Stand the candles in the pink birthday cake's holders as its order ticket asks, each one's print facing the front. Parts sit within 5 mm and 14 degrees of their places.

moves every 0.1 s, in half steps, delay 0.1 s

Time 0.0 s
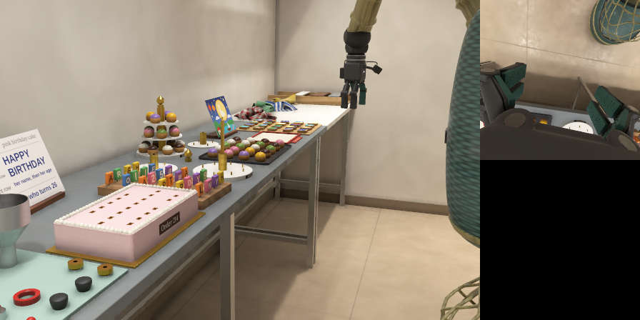C514 R594554666501600500456500410112e609409583

hold
Re518494510
Re547486527
Re565480537
R501500499e568482540
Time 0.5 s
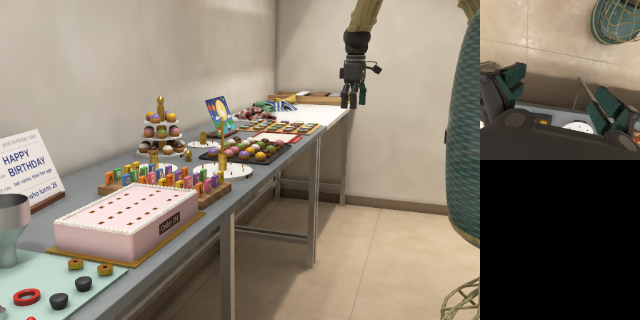C514 R594554666501600500456500410112e614407586

Re566486541
Re565490540
Re565494540
Re566496541
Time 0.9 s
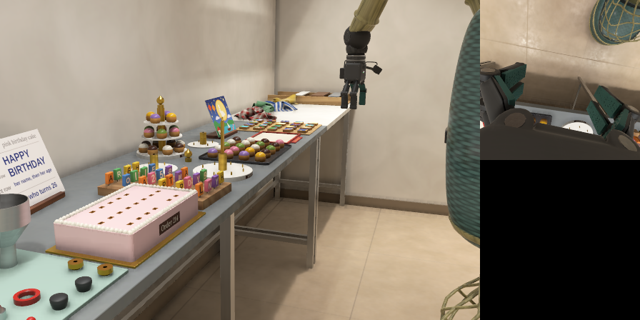C514 R594554666501600500456500410112e628404594

Re565500543
R499500499e562502543
Re562506543
R497500497500502500460e552506536
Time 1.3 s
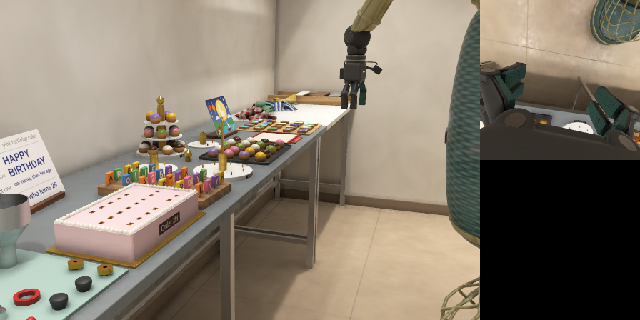C514 R594554666500600500456500410112e642404603

R492498494500508500460e521504516
R482494487500516500460
R466490477500530500460
R453486470500544500462
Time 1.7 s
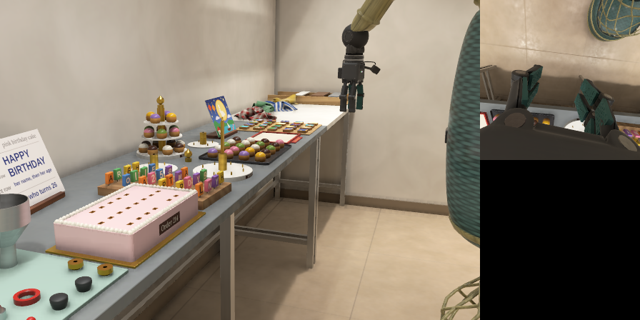C514 R592553664500600500448500415066e647404606

R439484462500558500500
R430482454500570500500
R420478447500578500500
R413476443500584500500
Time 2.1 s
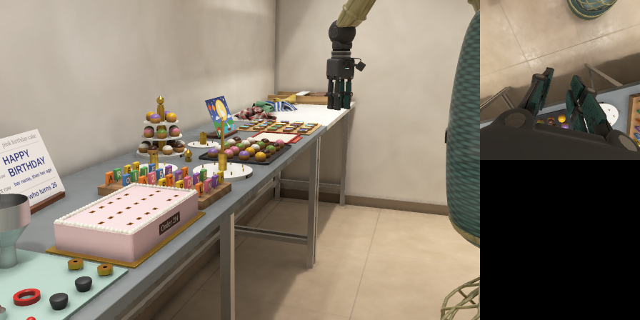C514 R580550657501600500419501441034e631403593

R408476442499588501500
R407478443499590501500e413520398
R411478447500586503500e424524403
R418478449501580501500e430528406
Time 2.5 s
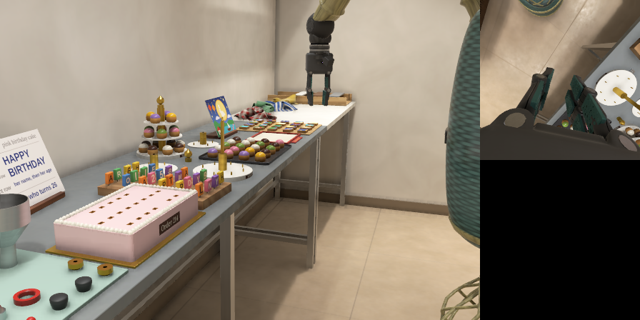C514 R558545644501600500400501510034e610406571

R424478452500576500500e447526423
R430482454499570501500e472516455
R438484463499560501500e493504482
R452486471499550501500e501498496
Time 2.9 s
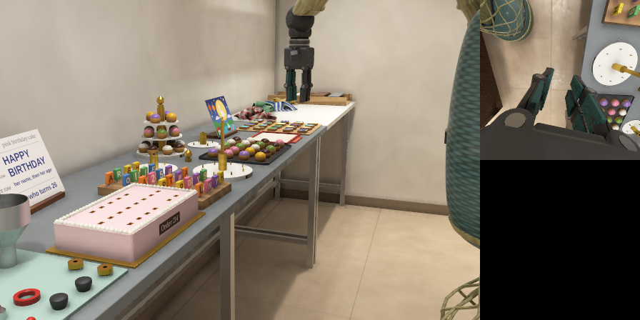C514 R542541633501600500420500560034e598411554

R466490480499534501500e503498500
R477494486500520503500e503498503
R490498493501510501500e503498503
Re503498503
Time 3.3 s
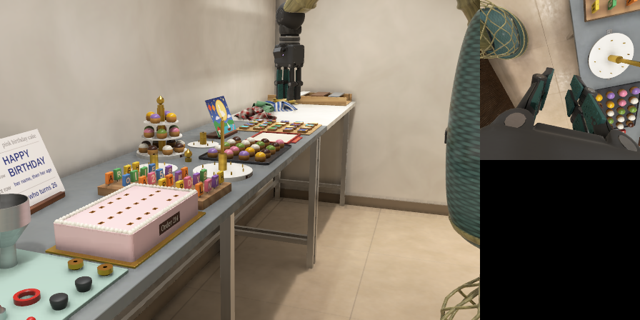C514 R535539629500600500436500577034e598411553

hold
hold
hold
Re511494517
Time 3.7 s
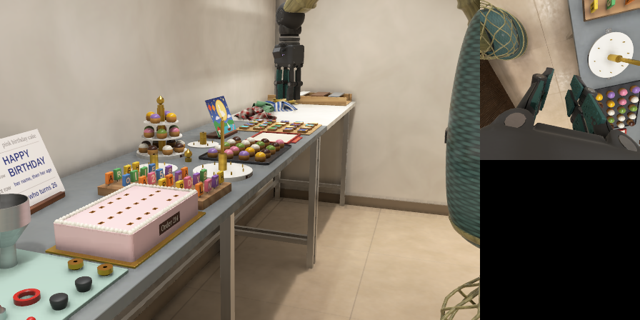C514 R535539629500600500436500577034e598411553

Re522488534
Re527486541
hold
hold
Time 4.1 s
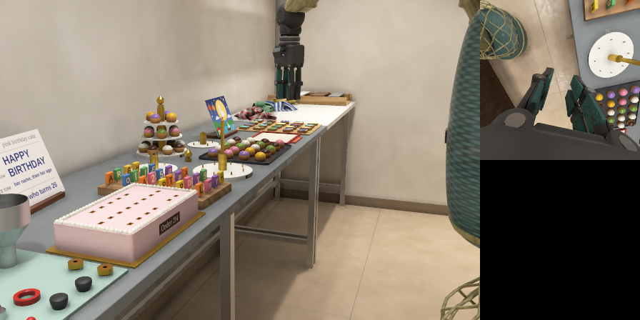C514 R535539629500600500436500577034e602408558

hold
hold
hold
B500500501
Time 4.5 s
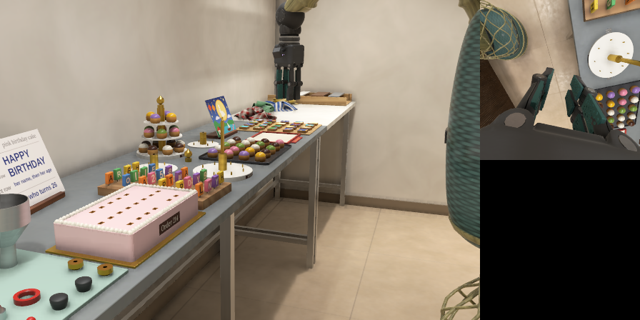C514 R535539629500600500436500577034e602408559

B504500508
B511500520
B518501535
R492504497499500499500 B524501548
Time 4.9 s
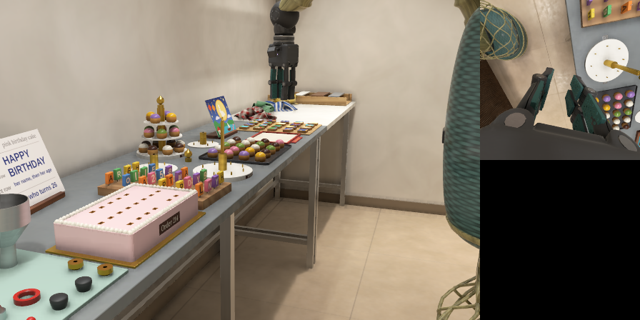C514 R528539626500600500433499574034e599408559

B530502558
B534502566
R497500497 B537502571
B538503573
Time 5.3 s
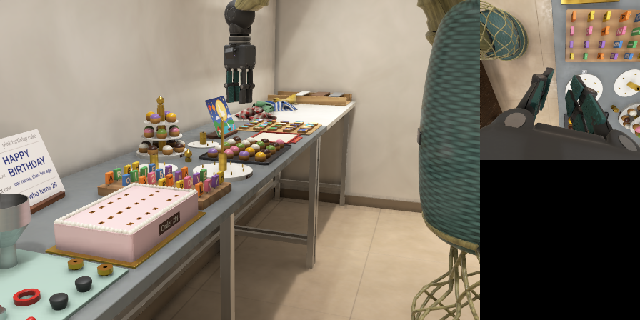C514 R493539604500600500421500561034e577408552

B537503573
B534502566
B531502558
B525501549
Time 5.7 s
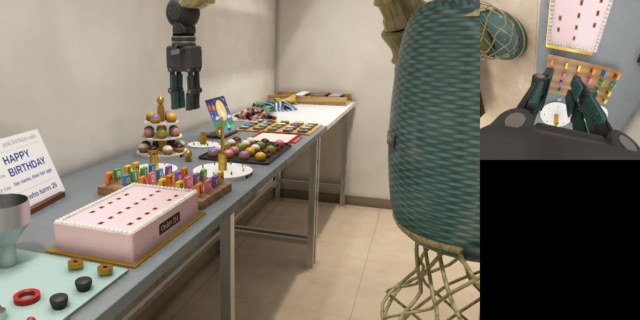C514 R459540572501600500410500543034e552408539

R501498501 B519501536
B512501522
R506496503
R506498506
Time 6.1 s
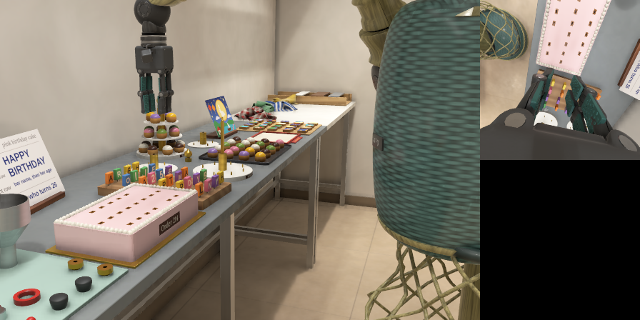C514 R446540556501600500406501534034e540408530

hold
hold
hold
hold
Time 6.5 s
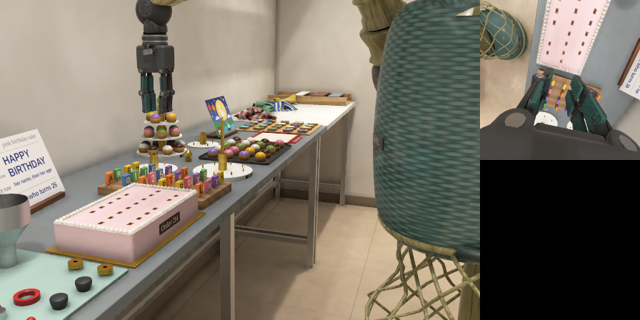C514 R446539557500600500406500534034e540408530

hold
hold
hold
R503510508
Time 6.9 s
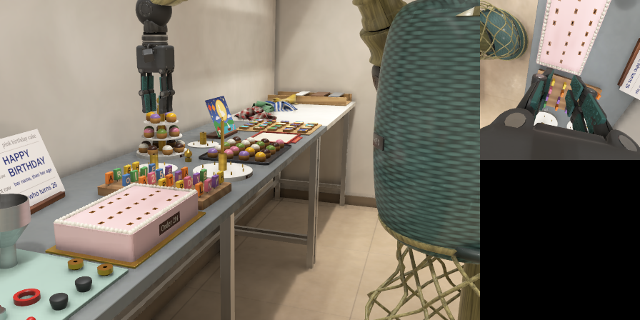C514 R447539557500600500406500534034e540408530

R510520521
R517538540500502500500
R521554552
R527568564500502500500
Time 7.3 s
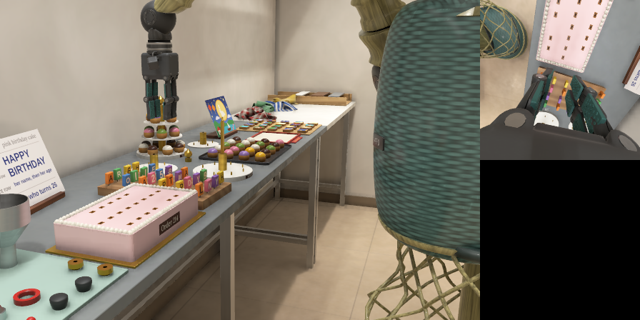C514 R449545563500600500406500535034e538409533

R531574571
R531576574500502500500
R531574574
R531576571501502501500
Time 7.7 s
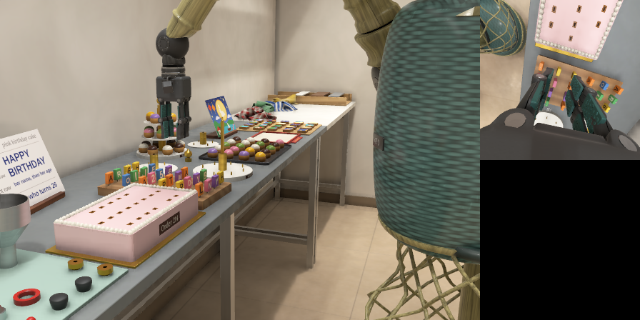C514 R455561578500600499407501536034e530412545

R529576569501502501500
R525574562
R522568554500502500500
R520558543
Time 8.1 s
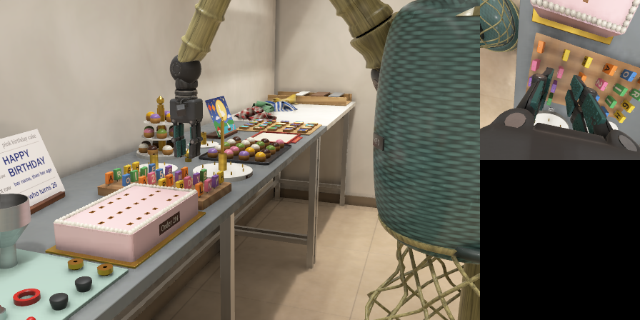C514 R461578592500600499407500537034e521417560

R515546533
R510532521503500500500
R506520511
R501510504
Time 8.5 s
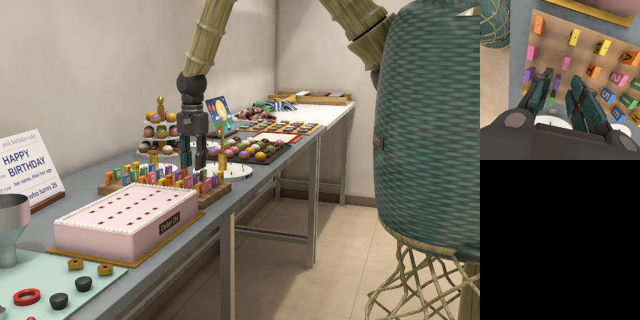C514 R464587599500600500407500538034e515423569

hold
hold
R501498499
hold
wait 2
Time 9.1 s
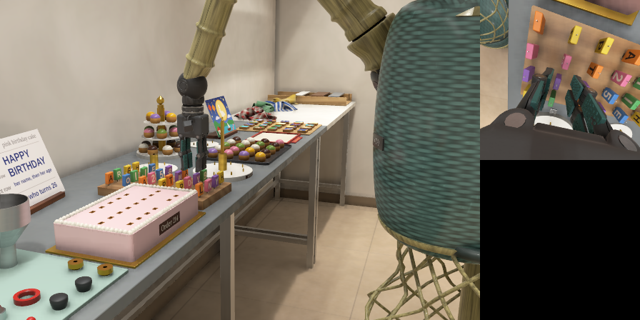C514 R464588599500600500408500538034e515423569

R500498497
hold
hold
hold
R501516501
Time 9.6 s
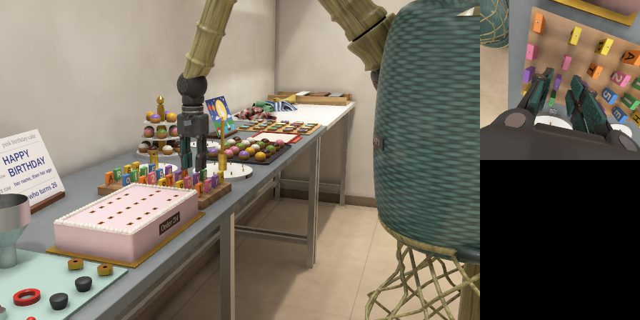C514 R464588599500600500408500538034e515423569

R503530500
R503540500
R500538500
R501530499
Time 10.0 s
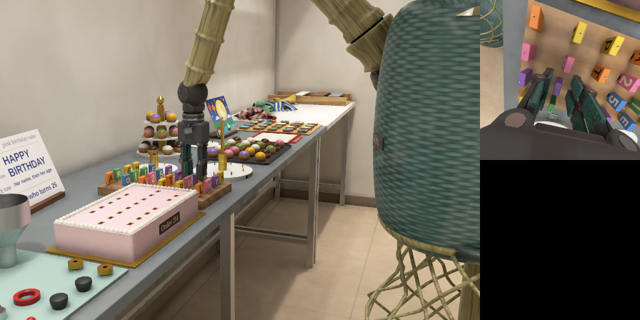C514 R465594599500600500407500538034e511427571

R500520500
hold
R500502500
R501500499500500500466
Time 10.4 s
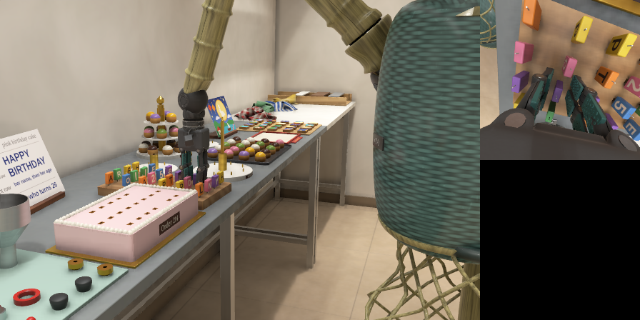C514 R465598599500600500407500538034e509430573

hold
hold
hold
R500496500
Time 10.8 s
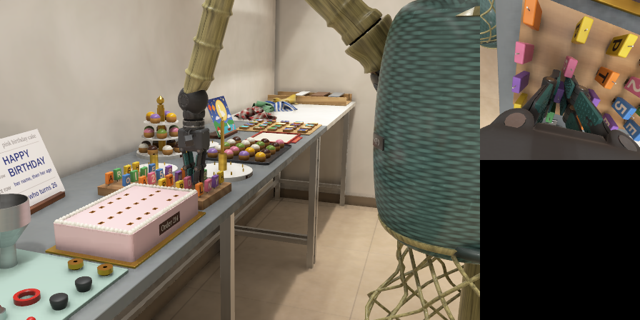C514 R465598599500600500407500538011e508430573

R500484500
R501466499e523476497
R500438497e541460487
R497414494500498500500e552448471
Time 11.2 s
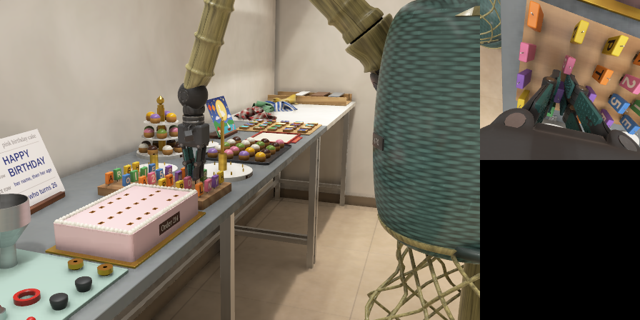C514 R465595599500600500408500538011e511427572

R489404480e554448452
R476410465500498500500e546458441
R458434443
R445458425500498500500
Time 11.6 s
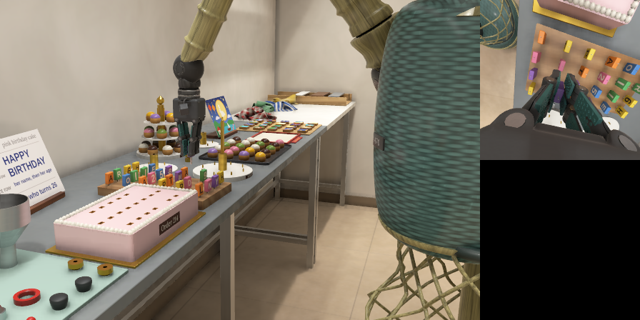C514 R461574594499600500407499537011e522417563

R437482416
R437494413500498500500
R435500412
R435502412
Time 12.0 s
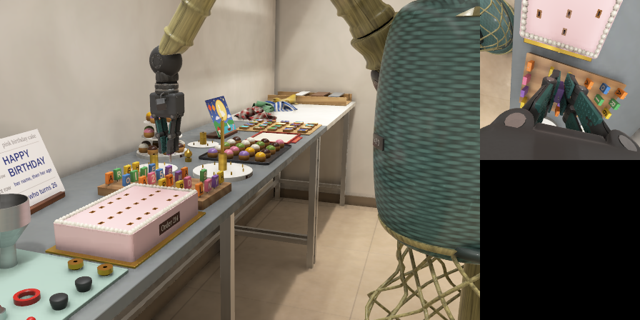C514 R448570576500600501407500535011e520418548

R437502416499498501500
R440500419
R445500428
R454500436
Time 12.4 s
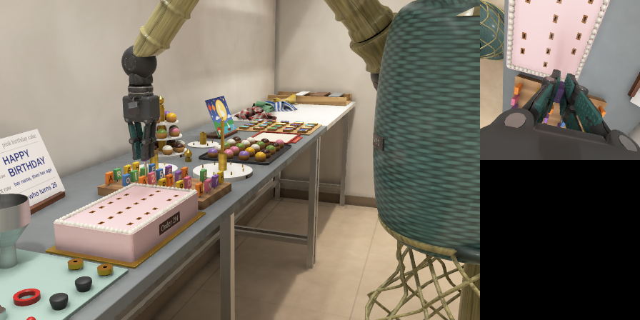C514 R436571560500600500406500535011e515424535

R463500449499498501500
R471500459
R479500473
R486498483500500500500
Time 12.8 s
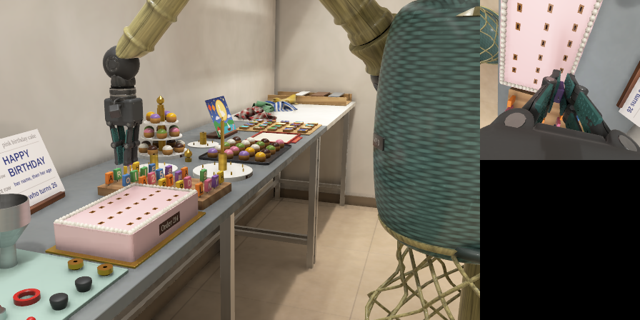C514 R427571547500600500406500534011e512429528

R494500491
R499500496
hold
hold
hold
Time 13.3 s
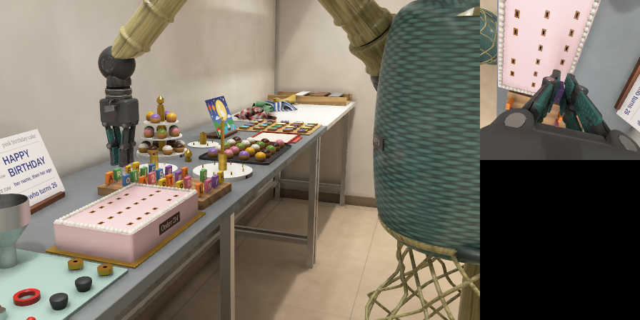C514 R425571546500600500406500534011e512430526

hold
R503518500
R503538497
R501548499
R499542499
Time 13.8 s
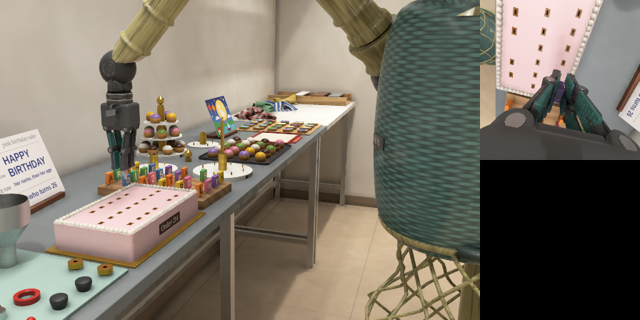C514 R426575546500600500406500534011e510432527

R500532500
R500526500
R500524500e489510508
R500526500e487510507
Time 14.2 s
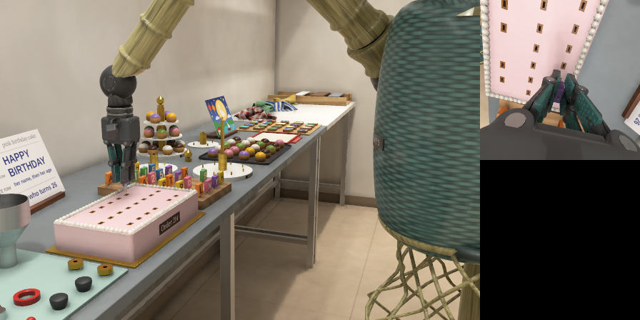C514 R426583546500600500406500534011e506436527

R500524500e487512504
R500520497e490510504
R500512500
hold
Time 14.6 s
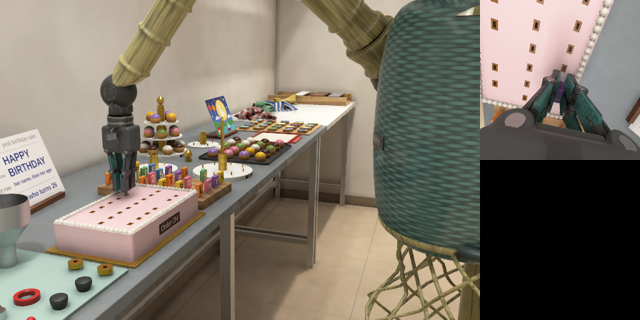C514 R426588546500600500406500534011e503438528

hold
R501500499501500501523
hold
hold
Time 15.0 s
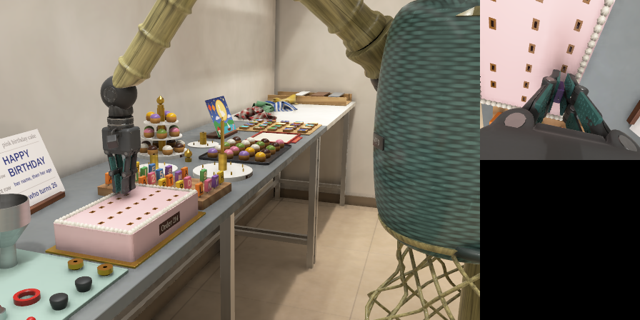C514 R426589546500600500406500534012e503438528

R500498500
R500496500
R500486500
R501472501
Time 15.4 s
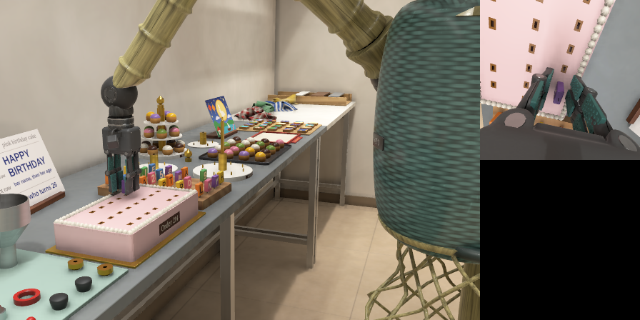C514 R426588546500600500406500534034e503438528

R507454516500502500500
R517444534
R528460562500502500500
R538486586499504499500
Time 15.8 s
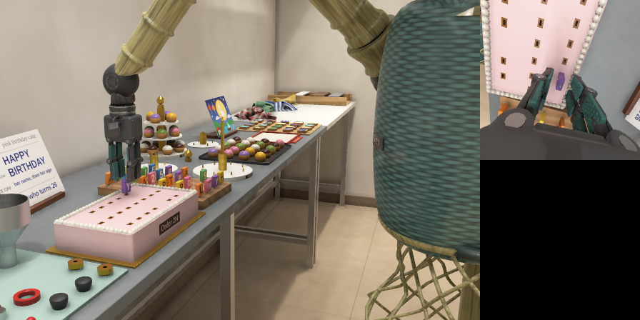C514 R427581548500600500406499535034e508433529

R541506598499504499500
R539514599500504500500
R538520586
R532524572
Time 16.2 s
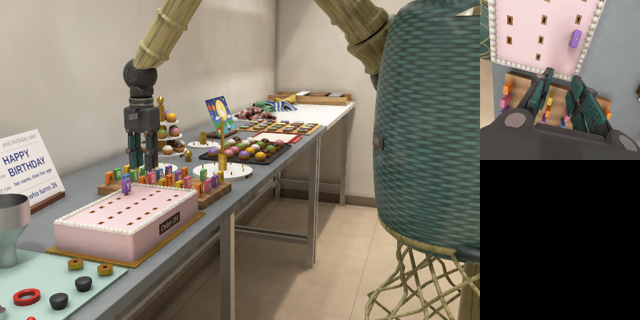C514 R435579569500600500407500537034e509428543

R525530557
R517530543501502499500
R510524527
R507516513
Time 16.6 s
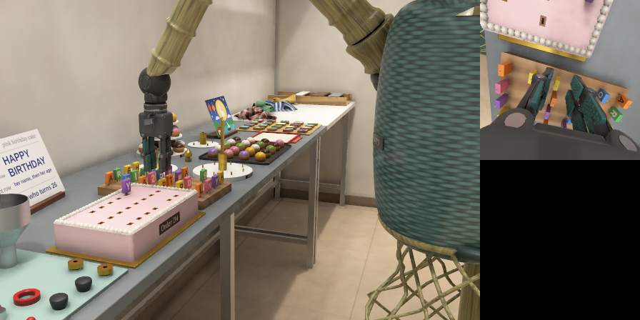C514 R441584581500600500407500537034e507429553

R504508504
hold
hold
hold
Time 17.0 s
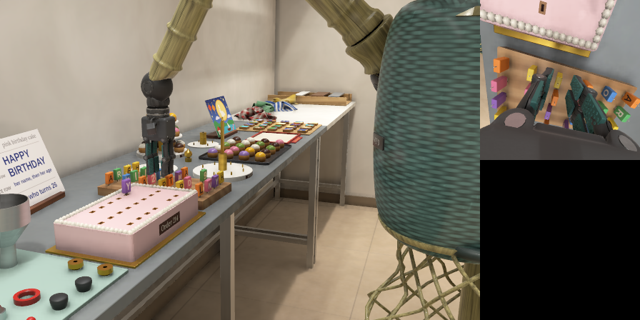C514 R442587584500600500408500538034e506431554

R500516500
R500532500
R499542499
R499540499
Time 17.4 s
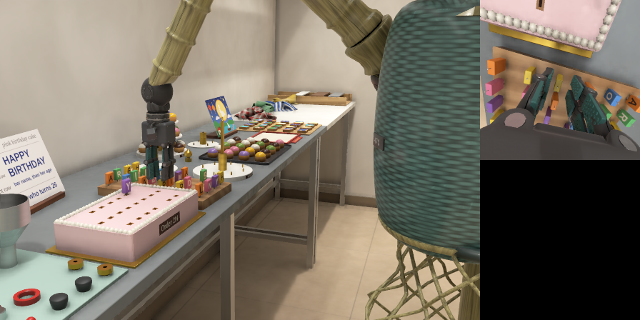C514 R442592584500600500408500538034e504433555

R501530499
R500518500
R500508500
hold
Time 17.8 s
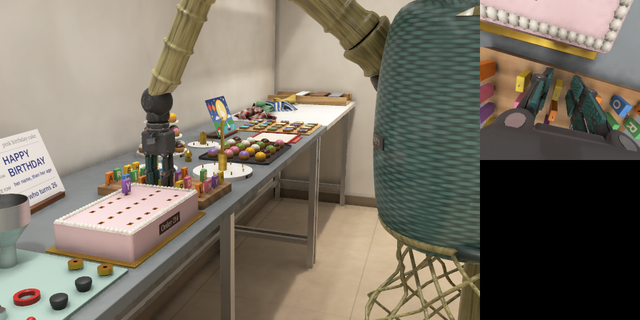C514 R442598584500600500408500538034e500437556

hold
R501498499500500500466
hold
R500500500
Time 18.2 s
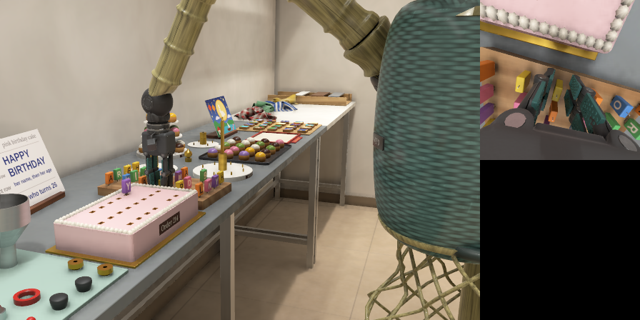C514 R442598584500600500408500538020e500437556

hold
R500498500
R500486500
R501468499
R501442499500498500500e533464496
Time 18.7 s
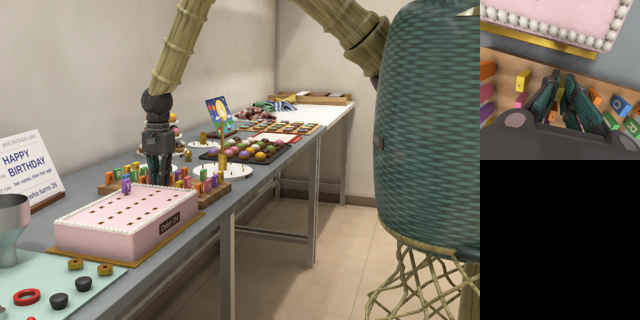C514 R442598584500600500408500538011e501436556

R500420494
R496408482500498500500
R487410465
R475430440500498500500
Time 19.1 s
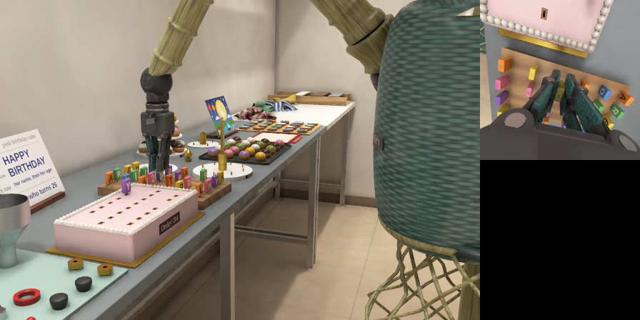C514 R442584583500600500407500537011e510427553

R466456421
R462480408500498500500
R461494404500498500500
R462500405
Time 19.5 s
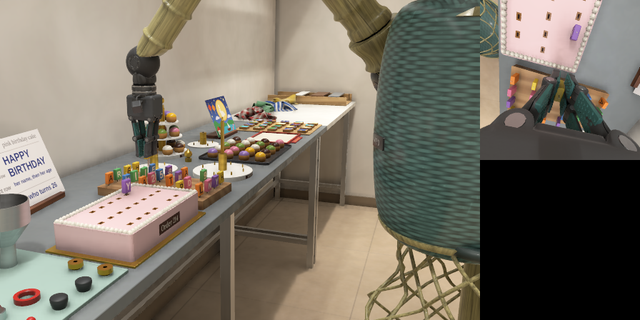C514 R435571567500600500407499536011e514425539

R464500412500498500500
R468502422
R472502432499498501500
R478500443
